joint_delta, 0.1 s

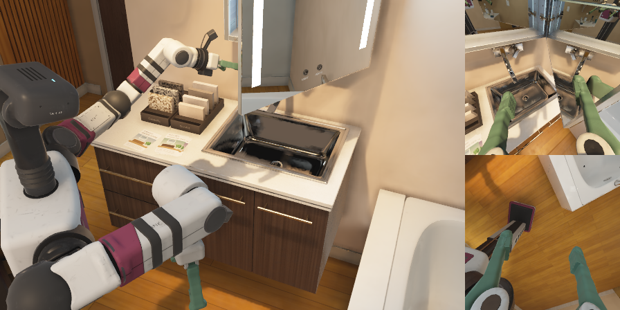R joints 16 137 115 -41 86 -159, 270 -286 1347, 0 0 -100, 0 -100 0, 100. L joints 54 61 63 -129 62 -162, 658 460 1349, 89 13 -43, 28 -91 31, 100. Torso joints 902. Camera 148 -818 2034, 29 74 -60, 93 -37 0

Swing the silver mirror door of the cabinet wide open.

R502500501500501501500 L518443535473522528501
